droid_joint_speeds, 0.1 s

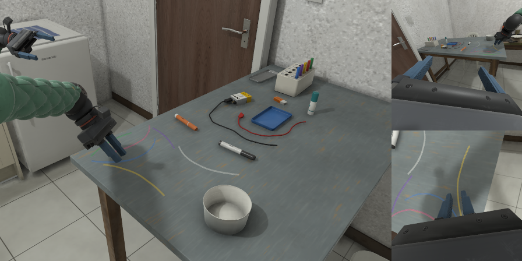R joints -43 121 26 113 65 -75 -61, 737 -572 56, 27 -54 -80, -91 -41 -4, 22. L joints 40 17 -16 103 81 -60 127, 871 49 194, 40 -91 -7, -86 -35 -36, 110. Torso joints 561. Camera 293 -1208 636, 66 52 -54, 64 -77 4

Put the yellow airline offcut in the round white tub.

[-0.04, 0.06, 0.04, -0.08, 0.23, -0.07, 0.00, 0.80, 0.00, 0.00, 0.00, 0.00, 0.00, 0.00, 0.00, 0.00, 0.000]
